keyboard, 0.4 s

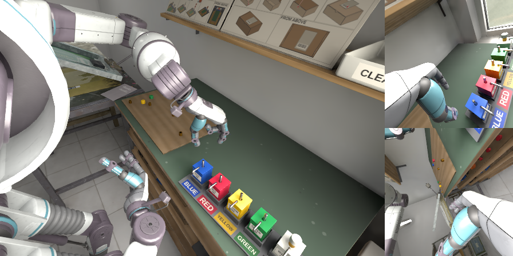R -229 488 434, -70 -49 51, 10 64 76, 119, tips 21 -14 152, 30 130 154, 6 130 154. L 69 464 503, 1 100 0, -99 1 -17, 38, tips 21 -18 153, 21 -98 155, 9 -54 93. Base. Camera 1395, 2 63 78, 100 -3 0

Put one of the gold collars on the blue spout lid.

L> a56 f17 w99 e15 x1
